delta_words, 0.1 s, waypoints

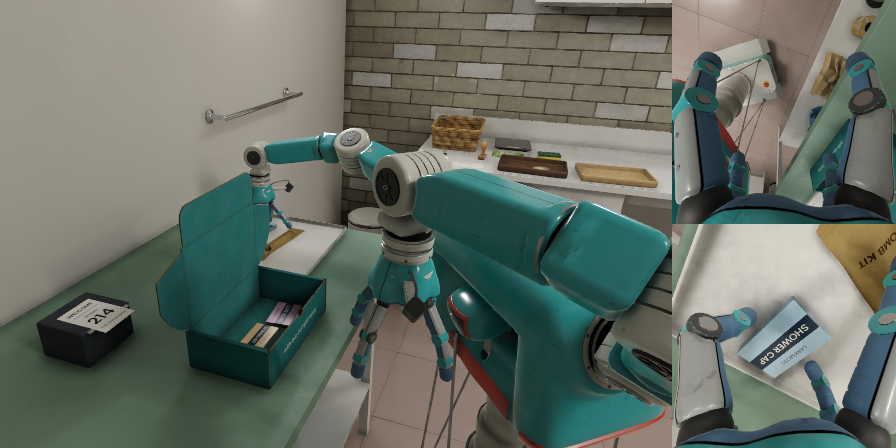R -213 584 1346, 0 100 1, -44 1 -90, 67, tips 0 -40 123, 96 0 109, 0 40 123, -96 0 108. L 86 380 504, -1 100 0, -72 -1 -69, 126, tips 0 73 123, 73 0 123, 0 -73 123, -73 0 123. Base. Camera 605, 1 40 92, 100 -2 0

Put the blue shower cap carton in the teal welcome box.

R left 1 down 5 ccw 1 open 1t500500500i500500500m500501500r500500501 L down 1 away 1 cw 1 B499500500
